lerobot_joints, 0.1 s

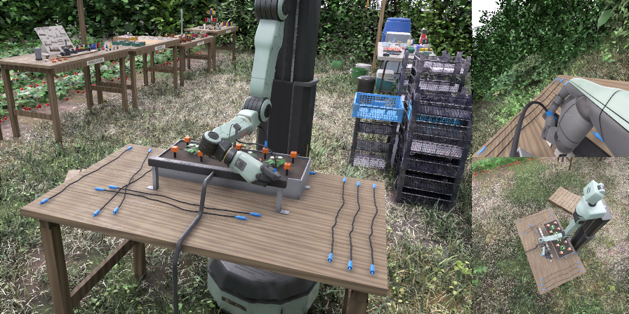R joints 0 6 82 66 -99 -20, 408 230 903, -71 55 -44, 64 76 -8, 0, tips 23 43 127, 25 67 131, 8 54 76, -14 52 68. Torso joints 734. Base. Camera 1612 797 1507, -79 -48 -38, -53 85 3
{"j1.pos": -0.5, "j2.pos": 5.9, "j3.pos": 81.8, "j4.pos": 65.7, "j5.pos": -99.0, "j6.pos": -19.5, "grip.pos": 0, "thumb_x.pos": 23.2, "thumb_y.pos": 43.5, "thumb_z.pos": 127.3, "index_x.pos": 25.0, "index_y.pos": 66.8, "index_z.pos": 131.2, "middle_x.pos": 8.2, "middle_y.pos": 53.9, "middle_z.pos": 76.2, "ring_x.pos": -13.5, "ring_y.pos": 51.6, "ring_z.pos": 67.6, "t1.pos": 733.7, "forward.pos": 0.0, "left.pos": 0.0, "turn_left.pos": 0.0}

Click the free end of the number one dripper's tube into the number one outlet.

{"j1.pos": -0.4, "j2.pos": 5.8, "j3.pos": 82.4, "j4.pos": 65.7, "j5.pos": -99.3, "j6.pos": -18.6, "grip.pos": 0, "thumb_x.pos": 25.9, "thumb_y.pos": 67.1, "thumb_z.pos": 113.7, "index_x.pos": 30.1, "index_y.pos": 42.4, "index_z.pos": 113.8, "middle_x.pos": 8.2, "middle_y.pos": 53.9, "middle_z.pos": 76.1, "ring_x.pos": -13.5, "ring_y.pos": 51.5, "ring_z.pos": 67.6, "t1.pos": 733.4, "forward.pos": -0.1, "left.pos": 0.0, "turn_left.pos": 0.0}
